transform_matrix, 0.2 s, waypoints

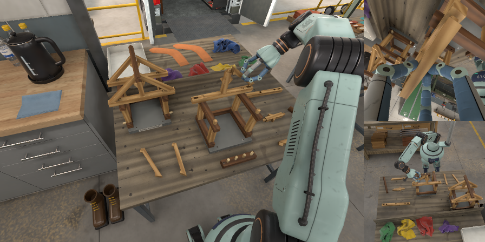R 528 -243 1069, 10 63 -77, -100 6 -7, 16, tips 0 -21 147, 8 10 143, -9 10 143. Base. Head -17 53. Camera 43 188 1526, 58 -18 -80, -30 -96 0
matrix: -0.002 -0.995 0.097 0.528 -0.772 0.064 0.632 -0.243 -0.635 -0.074 -0.769 1.069; gripper: 0.016; thumb: 0.000 -0.021 0.147; index: 0.008 0.010 0.143; middle: -0.009 0.010 0.143
base: 0.000 0.000 0.000
head: -0.300 0.920

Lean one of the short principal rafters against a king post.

matrix: -0.001 -0.995 0.097 0.528 -0.773 0.063 0.631 -0.239 -0.634 -0.075 -0.770 1.068; gripper: 0.001; thumb: 0.000 -0.012 0.143; index: 0.008 0.005 0.141; middle: -0.009 0.005 0.142
head: -0.299 0.920
